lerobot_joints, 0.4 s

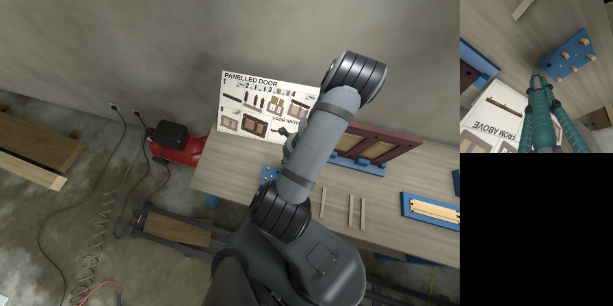R joints -76 72 54 127 -8 -4 85, 393 179 900, 4 1 -100, -94 -35 -4, 12. Torso joints 911. Base. Camera -13 203 1722, 33 23 -91, 57 -82 0
{"j1.pos": -76.1, "j2.pos": 71.6, "j3.pos": 54.2, "j4.pos": 126.7, "j5.pos": -8.4, "j6.pos": -3.8, "j7.pos": 84.5, "grip.pos": 9, "t1.pos": 911.4, "forward.pos": 0.0, "left.pos": 0.0, "turn_left.pos": 0.0}

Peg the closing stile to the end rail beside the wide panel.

{"j1.pos": -74.4, "j2.pos": 93.4, "j3.pos": 56.4, "j4.pos": 141.6, "j5.pos": -20.4, "j6.pos": -52.8, "j7.pos": 94.6, "grip.pos": 0, "t1.pos": 911.4, "forward.pos": 0.0, "left.pos": 0.0, "turn_left.pos": 0.0}
